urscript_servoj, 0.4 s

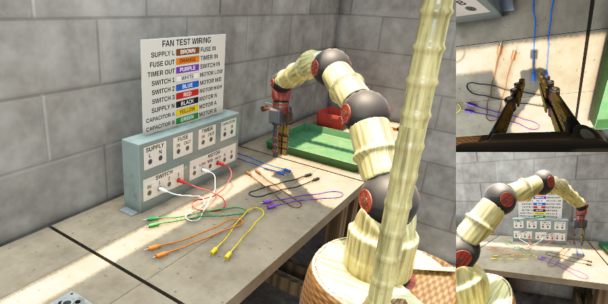R joints 41 44 16 53 -2 70 144, 601 -503 99, -5 1 -100, -6 -100 0, 35. Torso joints 129. Base. Camera -177 928 681, 55 -76 -35, -80 -60 4
servoj([0.7128, 0.7596, 0.2809, 0.9203, -0.0303, 1.2173, 2.5046])
rq_move(188)
set_torso([0.129])
set_base([0.000, 0.000, 0.0000])

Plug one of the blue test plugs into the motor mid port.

servoj([0.7199, 0.7735, 0.2881, 0.9179, -0.0313, 1.1980, 2.5603])
set_base([0.000, 0.000, -0.0001])
